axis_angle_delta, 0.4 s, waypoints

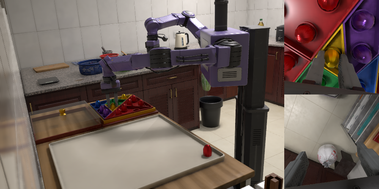R 400 -245 200, 0 0 -100, 36 93 0, 94. L 618 101 48, 0 0 -100, 98 21 0, 29. Base. Camera 348 1365 502, 8 -95 -31, -99 -6 -8

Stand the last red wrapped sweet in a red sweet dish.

right position: -0.1 0.0 0.0; rotation: -0.16 -0.71 0.69 0.2
left position: 0.0 0.0 0.2; rotation: -0.29 0.47 0.83 0.5; gripper: 4.4
base: 0.0 0.0 0.0
